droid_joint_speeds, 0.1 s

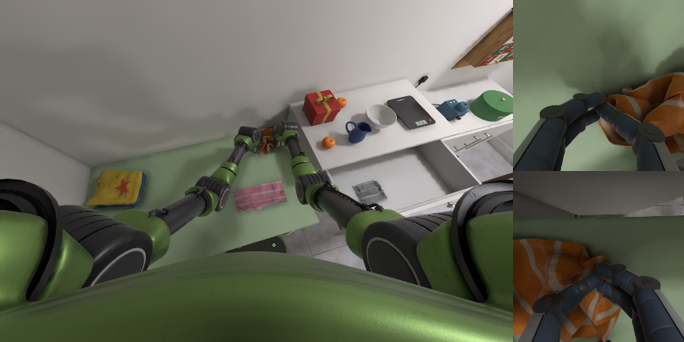R joints -8 29 52 11 -42 163, 691 -122 816, 0 0 -100, -94 -34 0, 0, tips 0 -6 145, 12 5 147, -12 4 147. L joints -20 28 54 10 -43 164, 654 3 817, 0 0 -100, 87 -50 0, 0, tips 0 6 145, 12 -3 147, -12 -4 147. Torso joints 699. Base. Head 0 64. Camera 97 0 1683, 43 0 -90, 0 -100 0

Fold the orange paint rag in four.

[-0.02, -0.08, 0.27, -0.05, -0.18, 0.07, 1.00, 0.000, 0.000, 0.000, 0.000, 0.000, 0.000, 0.000, 0.000, 0.000, 0.04, -0.14, 0.36, 0.00, -0.23, -0.01, 1.00, 0.000, 0.000, 0.000, 0.000, 0.000, 0.000, 0.000, 0.000, 0.000, 0.000, 0.000, 0.000, 0.00, 0.00, 0.00]
